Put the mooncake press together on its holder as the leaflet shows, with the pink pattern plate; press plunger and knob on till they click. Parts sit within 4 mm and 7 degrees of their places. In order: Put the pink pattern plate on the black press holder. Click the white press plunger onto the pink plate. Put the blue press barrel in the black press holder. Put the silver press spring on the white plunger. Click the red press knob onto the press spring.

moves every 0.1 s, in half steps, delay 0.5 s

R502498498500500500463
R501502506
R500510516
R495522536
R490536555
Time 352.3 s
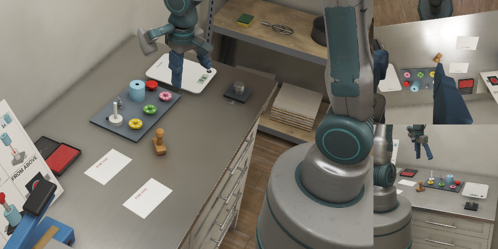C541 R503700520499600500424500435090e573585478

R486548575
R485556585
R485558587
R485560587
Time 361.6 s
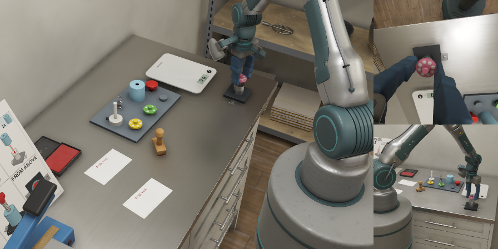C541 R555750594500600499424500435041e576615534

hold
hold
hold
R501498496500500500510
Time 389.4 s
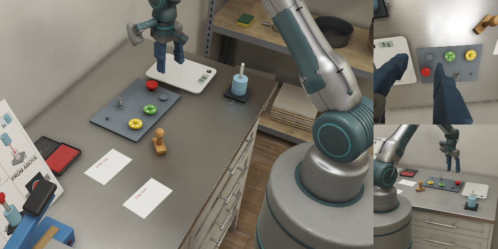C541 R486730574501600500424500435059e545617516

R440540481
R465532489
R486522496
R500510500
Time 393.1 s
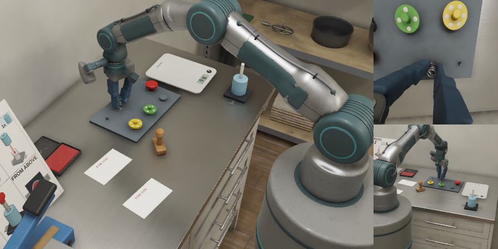C541 R456758566500600500424500435016e524647517

hold
hold
R502484498
R504468501
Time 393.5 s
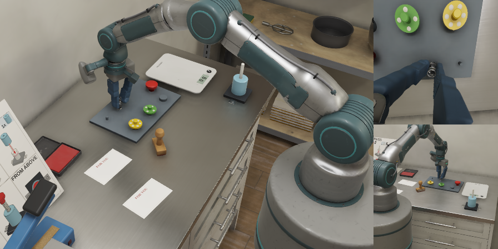C541 R456758565500600500424500435016e524646517

R512446502
R527436506
R552430514
R578434522
R593442526
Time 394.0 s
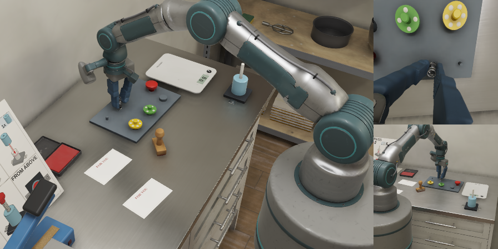C541 R456757565500600500424500435016e524645516

R601450528
R603458530
R603462530
R605466530
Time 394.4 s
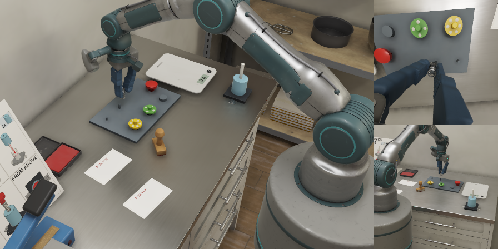C541 R463744568500600501424500435016e532632516

R605468528
R607472529
R605474530
R607476531
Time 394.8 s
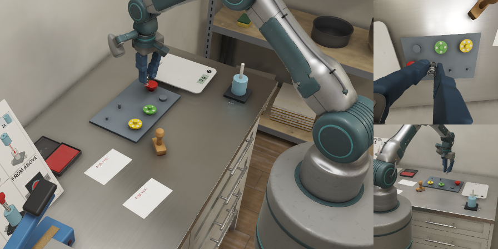C541 R483735574499600500424500435016e544619517

R605476530
R607478529500500500500
R605480528
R607484531
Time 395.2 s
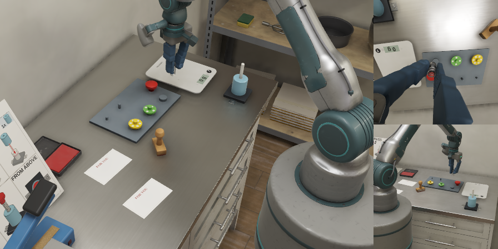C541 R504729580500600500424500435016e556611519

R605486530
R603490528
R595492527
R580498522
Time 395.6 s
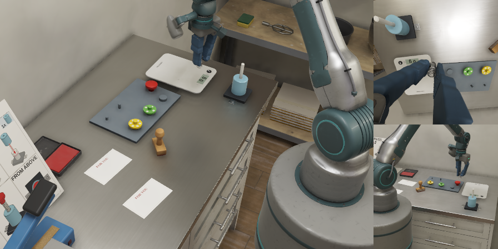C541 R526725587499600500424499435016e568605520

R560504515
R535512507
R514514500
hold
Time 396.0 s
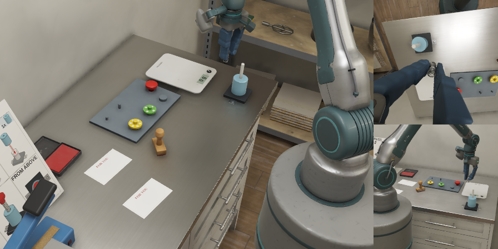C541 R547723594499600500424499435016e578603522

hold
R500496498
hold
R500498498
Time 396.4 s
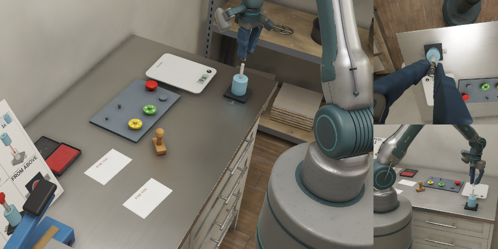C541 R558725597499600500424500435016e582604524

hold
hold
hold
R499498496
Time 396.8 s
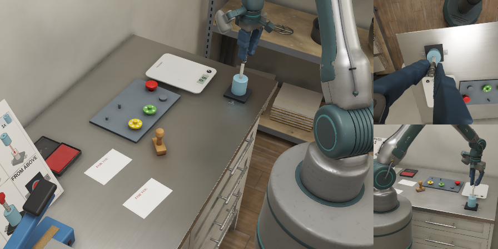C541 R558725597500600500424500435016e582604524

R497498493
hold
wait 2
R498504498
R498514498
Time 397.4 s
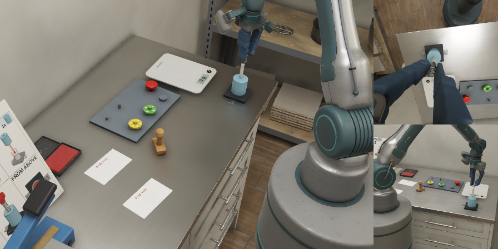C541 R558726597500600500424500435016e581604524

R498526498
R499532496
R499540496
R501544496
R500544498
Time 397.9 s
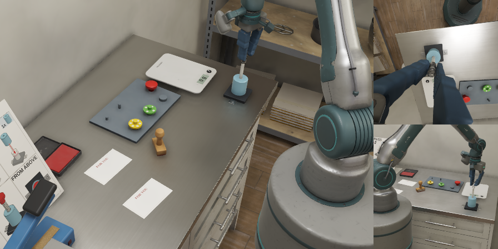C541 R558727597500600500424500435016e581604525

R500538498
R499526496
R501516496
R501506496
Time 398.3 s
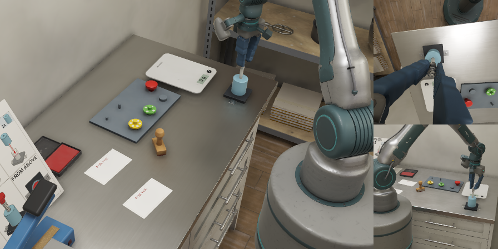C541 R557734597500600500424500435016e580608528

hold
hold
R498496498500500500510
hold
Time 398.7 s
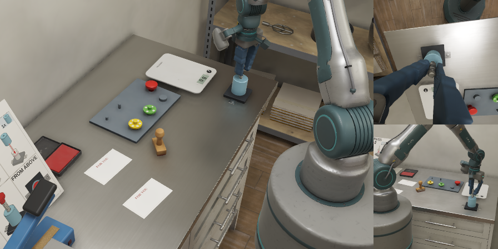C541 R557742597500600500424500435016e579611531

hold
hold
hold
hold
R499486494500500500526
